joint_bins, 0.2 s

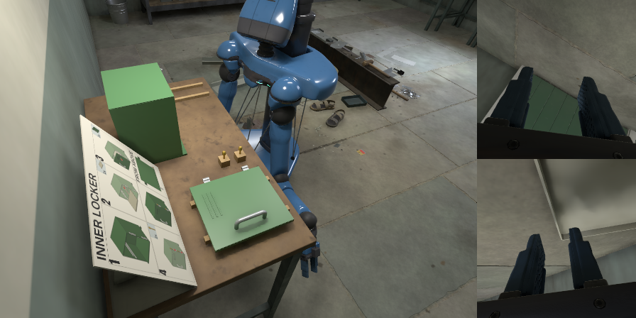R joints 20 5 62 -39 -41 65, 471 -462 57, 31 -56 -76, 88 48 0, 28. L joints 69 11 102 4 -71 25, 292 732 318, 30 59 -75, -94 4 -34, 50. Torso joints 81. Base. Camera 847 916 1477, -42 -56 -72, -82 57 4

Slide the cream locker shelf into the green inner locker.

130 136 109 120 138 137 50 128 128 128 128 128 128 135 128 128 128 128
